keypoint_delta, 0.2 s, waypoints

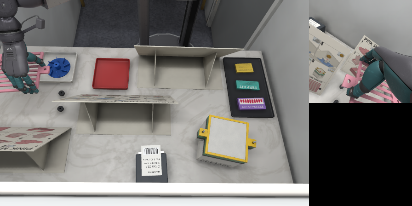R -374 612 351, 8 100 3, -7 3 -100, 84, tips 16 -5 123, 21 93 122, 4 95 123, -13 98 120, -27 89 104. Base. Camera 902, 2 92 40, 100 -3 0

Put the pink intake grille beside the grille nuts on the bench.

R480545509499500484498499514t503566484i499462498m500477498r501490501l500500500 B500500500
